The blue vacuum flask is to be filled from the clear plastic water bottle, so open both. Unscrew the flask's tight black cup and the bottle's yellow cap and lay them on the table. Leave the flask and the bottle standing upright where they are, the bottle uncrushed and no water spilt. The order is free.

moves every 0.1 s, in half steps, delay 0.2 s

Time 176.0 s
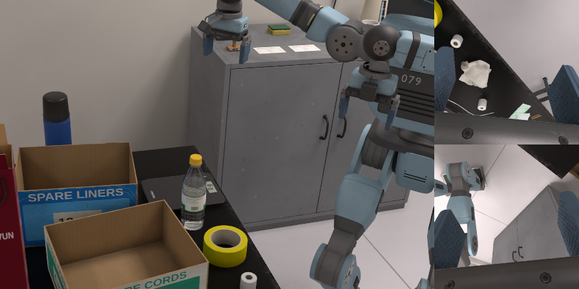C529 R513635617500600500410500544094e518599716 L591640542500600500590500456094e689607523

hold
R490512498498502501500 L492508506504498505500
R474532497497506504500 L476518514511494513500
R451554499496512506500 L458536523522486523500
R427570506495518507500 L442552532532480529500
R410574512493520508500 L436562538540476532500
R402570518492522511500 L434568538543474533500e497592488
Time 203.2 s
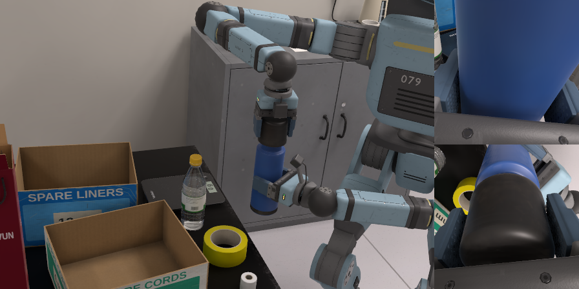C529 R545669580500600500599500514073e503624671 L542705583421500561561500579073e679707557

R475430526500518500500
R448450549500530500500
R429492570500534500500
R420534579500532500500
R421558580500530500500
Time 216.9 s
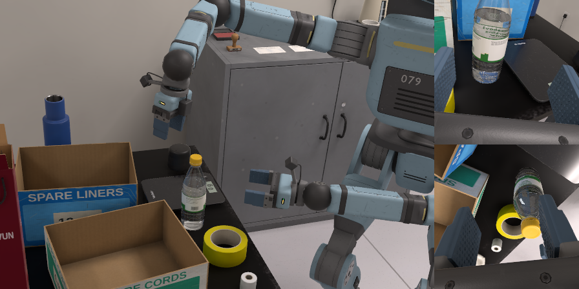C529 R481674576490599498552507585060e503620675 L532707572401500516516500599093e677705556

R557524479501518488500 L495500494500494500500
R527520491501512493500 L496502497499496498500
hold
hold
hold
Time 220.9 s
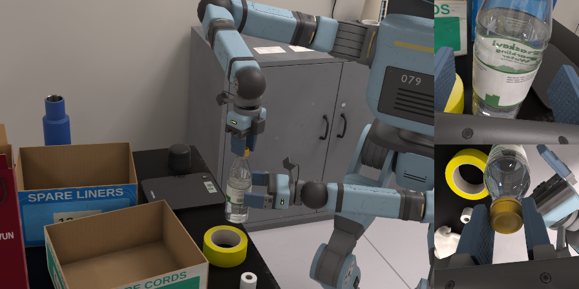C529 R528680570499600500567500575031e504618665 L530707570400500507507500600093e675700553

R513496500e502496495
R504496500e501498497
hold
hold
L501500502500500500496
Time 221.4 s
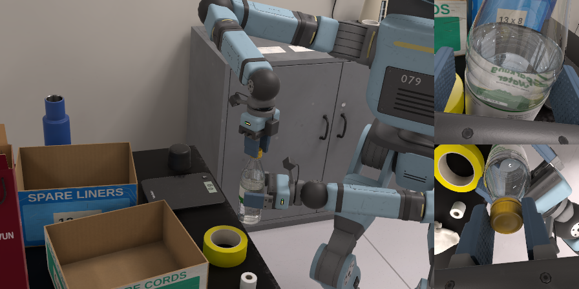C529 R535680569499600500567500575031e505617663 L530707570400500507507500600093e675700553

hold
hold
L500498500500500500496
hold
L500500500500500500496
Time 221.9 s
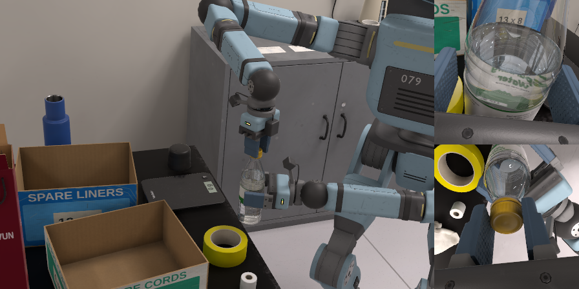C529 R535680569499600500567500575031e505617663 L530707570400500507507500600089e675700553

hold
L501500502500500500496
hold
L500498500500500500496
hold
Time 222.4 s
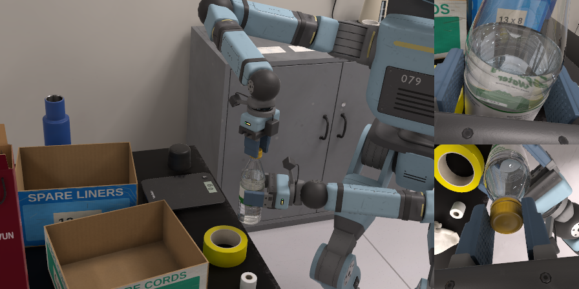C529 R535680569499600500567500575031e505617663 L530707570400500507507500600077e675700553

L500500500500500500496
hold
L500500500500500500496
hold
L501498502500500500496
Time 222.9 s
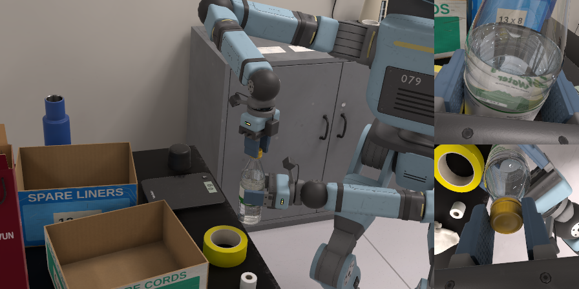C529 R535680569499600500567500575031e505617663 L530707570400501507507500600069e675700553

hold
L501498502499500503496
hold
L501500502500500500500
L500498500500500500496
